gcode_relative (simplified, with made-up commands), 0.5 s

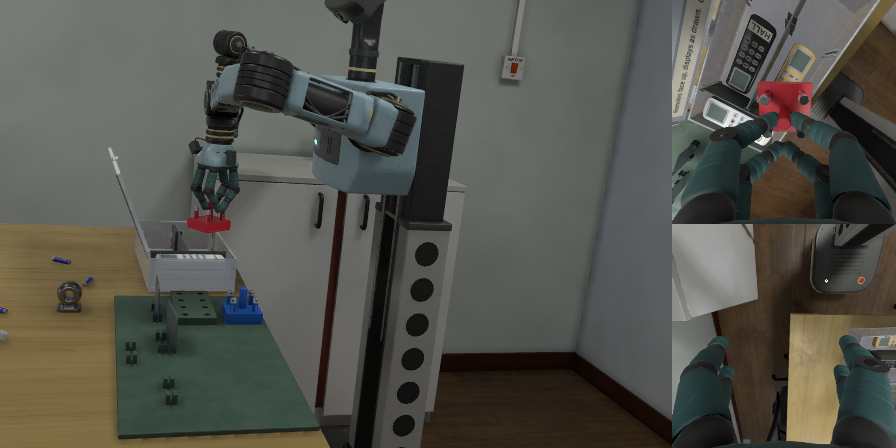R 273 -420 271, 0 0 -100, 0 100 0, 112, tips 19 -66 131, 19 66 131, -19 66 131, -19 -66 131. L 351 0 160, 0 2 -100, -85 -53 -1, 8, tips 19 12 130, 19 -12 131, -19 -6 131, -19 4 131. Base. Camera 623 1634 525, -31 -92 -23, -95 29 10

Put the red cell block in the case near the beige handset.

T2 G91 G1 X12.5 Y-83.4 Z-3.5 A0.0 B0.3 C-20.3 S0.0
